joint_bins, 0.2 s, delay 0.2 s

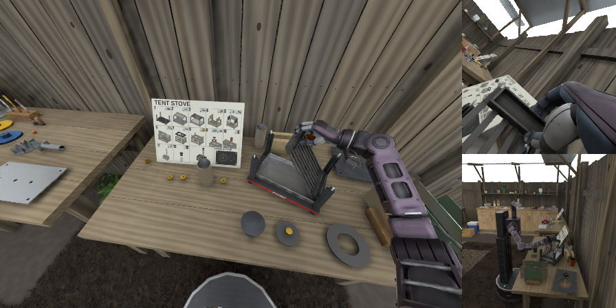R joints 41 43 -20 83 116 -58 -59, 574 -170 964, 36 63 -69, 32 61 72, 24, tips 12 19 104, 19 56 105, 5 56 106, -8 36 47, -18 35 43. Torso joints 585. Base. Head 8 46. Camera 132 8 1307, 69 9 -72, 13 -99 0

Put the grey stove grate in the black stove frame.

143 118 106 119 105 120 140 30 128 128 128 128 127 128 128 128 128 128 128 128 128 128 128 128 128 128 128 128 128
